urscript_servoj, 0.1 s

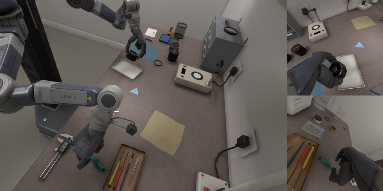R joints 46 82 -80 62 44 -111 112, 543 -456 31, 0 0 -100, -26 -97 0, 13, tips 18 27 106, 17 67 108, 7 43 74, -10 40 66, -21 39 59. L joints 38 62 -55 105 59 -99 56, 476 108 87, -23 -35 -91, -97 1 24, 55, tips 17 -14 125, 24 -84 125, 7 -84 125, -10 -43 55, -22 -42 51. Torso joints 436. Camera 685 -605 596, -8 65 -75, 94 30 16
servoj([0.8053, 1.4270, -1.3953, 1.0858, 0.7633, -1.9456, 1.9535]) # right
rq_move(221) # right
set_thumb([0.018, 0.027, 0.106]) # right
set_index([0.017, 0.067, 0.108]) # right
set_middle([0.007, 0.043, 0.074]) # right
set_ring([-0.010, 0.040, 0.066]) # right
set_little([-0.021, 0.039, 0.059]) # right
servoj([0.6680, 1.0908, -0.9545, 1.8405, 1.0383, -1.7342, 0.9744]) # left
rq_move(109) # left
set_thumb([0.017, -0.014, 0.125]) # left
set_index([0.024, -0.084, 0.125]) # left
set_middle([0.007, -0.084, 0.125]) # left
set_ring([-0.010, -0.043, 0.055]) # left
set_little([-0.022, -0.042, 0.051]) # left
set_torso([0.436])

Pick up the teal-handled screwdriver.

servoj([0.9745, 1.4366, -1.4560, 1.3347, 0.7648, -1.7370, 1.6640]) # right
set_thumb([0.018, 0.028, 0.106]) # right
set_ring([-0.010, 0.040, 0.065]) # right
set_little([-0.021, 0.040, 0.059]) # right
servoj([0.6673, 1.0940, -0.9514, 1.8409, 1.0415, -1.7369, 0.9758]) # left
rq_move(148) # left
set_thumb([0.019, -0.055, 0.112]) # left
set_index([0.022, -0.062, 0.121]) # left
set_middle([0.006, -0.062, 0.120]) # left
set_ring([-0.010, -0.044, 0.055]) # left
set_little([-0.021, -0.042, 0.051]) # left
set_torso([0.435])
